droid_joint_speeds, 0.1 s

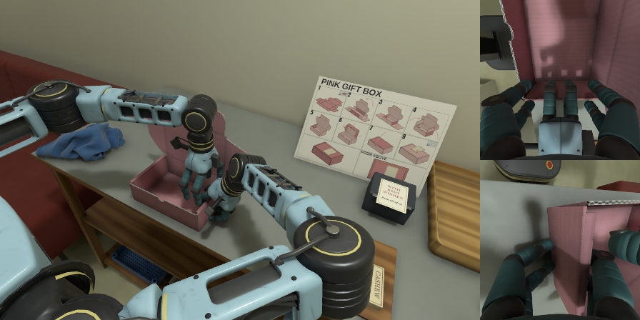R joints 99 47 -113 101 113 -52 -46, 479 -103 25, 0 46 -89, 2 89 46, 13, tips 19 -17 130, 19 13 130, -19 14 130, -19 -15 130. L joints 96 -3 -92 67 96 -90 -111, 478 -81 101, 0 0 -100, 100 -1 0, 80, tips 19 48 131, 19 -48 131, -19 -49 131, -19 48 131. Torso joints 603. Base. Camera 63 -389 614, 70 34 -63, 48 -88 5

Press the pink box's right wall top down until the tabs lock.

[0.00, 0.00, 0.00, 0.00, 0.00, 0.00, 0.00, 0.91, 0.000, 0.000, 0.000, 0.000, 0.000, 0.000, 0.000, 0.000, 0.000, 0.000, 0.000, 0.000, -0.01, 0.03, 0.00, 0.01, -0.01, 0.00, -0.02, 0.28, 0.000, 0.000, 0.000, 0.000, 0.000, 0.000, 0.000, 0.000, 0.000, 0.000, 0.000, 0.000, 0.000, 0.000, 0.000, 0.00]
